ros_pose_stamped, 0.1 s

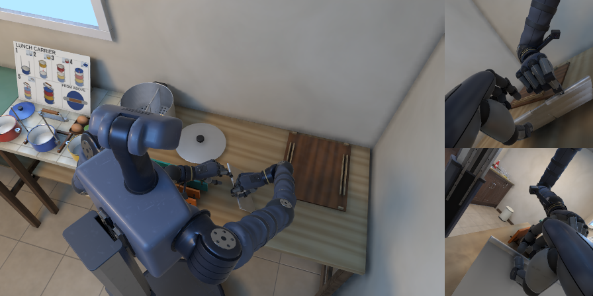R 409 -1 85, -43 28 -86, -73 46 51, 0, tips 17 38 106, 18 58 108, 7 45 63, -10 43 56, -22 42 51. L 418 74 122, 55 -37 -75, -63 41 -66, 27, tips 15 -18 124, 15 -76 126, 6 -43 74, -10 -40 66, -22 -39 59. Base. Camera -120 -427 1325, 43 41 -80, 71 -71 1
right_pose: {position: {x: 0.4094, y: -0.0009, z: 0.0853}, orientation: {x: 0.464, y: -0.845, z: -0.233, w: 0.126}}
right_gripper: {position: 0.0000}
right_thumb: {thumb_x: 0.0172, thumb_y: 0.0375, thumb_z: 0.1059}
right_index: {index_x: 0.0182, index_y: 0.0582, index_z: 0.1082}
right_middle: {middle_x: 0.0067, middle_y: 0.0453, middle_z: 0.0628}
right_ring: {ring_x: -0.0101, ring_y: 0.0433, ring_z: 0.0555}
right_little: {little_x: -0.0219, little_y: 0.0417, little_z: 0.0507}
left_pose: {position: {x: 0.4182, y: 0.0739, z: 0.1223}, orientation: {x: -0.447, y: 0.822, z: -0.312, w: 0.164}}
left_gripper: {position: 0.0269}
left_thumb: {thumb_x: 0.0149, thumb_y: -0.0177, thumb_z: 0.1241}
left_index: {index_x: 0.0152, index_y: -0.0760, index_z: 0.1256}
left_middle: {middle_x: 0.0065, middle_y: -0.0433, middle_z: 0.0740}
left_ring: {ring_x: -0.0097, ring_y: -0.0402, ring_z: 0.0656}
left_little: {little_x: -0.0216, little_y: -0.0388, little_z: 0.0592}
base: {forward: 0.0000, left: 0.0000, turn_left: 0.000}

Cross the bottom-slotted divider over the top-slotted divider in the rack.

right_pose: {position: {x: 0.4098, y: -0.0008, z: 0.0850}, orientation: {x: 0.464, y: -0.845, z: -0.232, w: 0.126}}
right_thumb: {thumb_x: 0.0192, thumb_y: 0.0525, thumb_z: 0.0960}
right_index: {index_x: 0.0215, index_y: 0.0440, index_z: 0.0991}
right_middle: {middle_x: 0.0068, middle_y: 0.0449, middle_z: 0.0631}
right_ring: {ring_x: -0.0103, ring_y: 0.0436, ring_z: 0.0553}
right_little: {little_x: -0.0212, little_y: 0.0409, little_z: 0.0513}
left_pose: {position: {x: 0.4214, y: 0.0719, z: 0.1181}, orientation: {x: -0.449, y: 0.821, z: -0.311, w: 0.165}}
left_gripper: {position: 0.0254}
left_thumb: {thumb_x: 0.0149, thumb_y: -0.0197, thumb_z: 0.1241}
left_index: {index_x: 0.0152, index_y: -0.0735, index_z: 0.1256}
left_middle: {middle_x: 0.0064, middle_y: -0.0438, middle_z: 0.0732}
left_ring: {ring_x: -0.0097, ring_y: -0.0402, ring_z: 0.0654}
left_little: {little_x: -0.0214, little_y: -0.0388, little_z: 0.0592}
base: {forward: 0.0000, left: 0.0000, turn_left: 0.001}
